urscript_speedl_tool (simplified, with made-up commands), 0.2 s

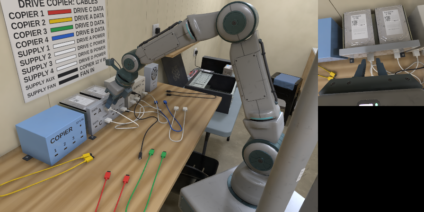R -167 431 818, -43 88 22, 47 0 89, 30. Base. Camera 548, 3 47 88, 100 -6 0

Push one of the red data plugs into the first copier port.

speedl(in_tool([-0.059, -0.087, -0.072, -0.21, 0.00, 0.40]), a=5)
rq_move(186)
set_base([0.000, 0.000, 0.00])
